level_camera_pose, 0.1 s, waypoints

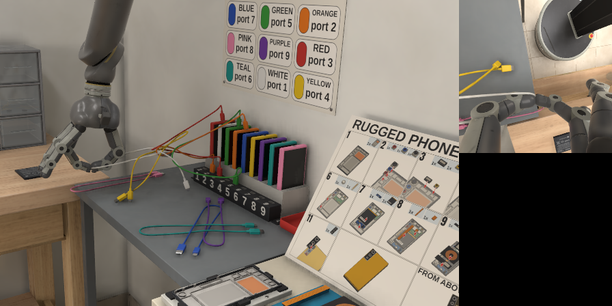R -313 402 1160, -9 99 -12, -91 -14 -40, 0, tips 0 -12 159, 30 103 172, 0 8 161, -30 103 173. Base. Camera 473, 1 29 96, 100 -4 0
R422601540491599488409486460000t500500500i500500500m500500500r500500500 B500500500

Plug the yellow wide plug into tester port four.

Rt500504498m500494497
